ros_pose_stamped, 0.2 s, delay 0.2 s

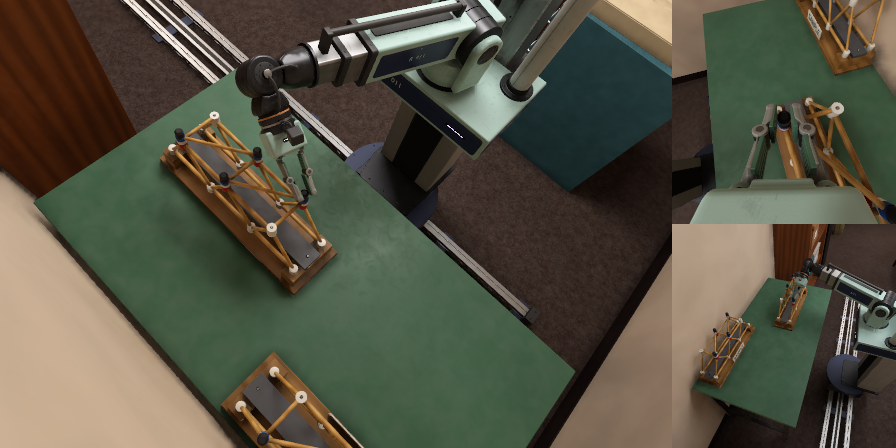R 600 26 236, 20 76 -61, 97 -26 0, 17. Base. Camera 904 271 1012, -35 -18 -92, -68 72 12
pose: {position: {x: 0.6002, y: 0.0265, z: 0.2360}, orientation: {x: -0.714, y: -0.546, z: -0.348, w: 0.268}}
gripper: {position: 0.0168}
base: {forward: 0.0000, left: 0.0000, turn_left: 0.000}

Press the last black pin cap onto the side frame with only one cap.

pose: {position: {x: 0.6000, y: 0.0264, z: 0.2269}, orientation: {x: -0.714, y: -0.546, z: -0.348, w: 0.268}}
gripper: {position: 0.0000}
base: {forward: 0.0000, left: 0.0001, turn_left: 0.000}
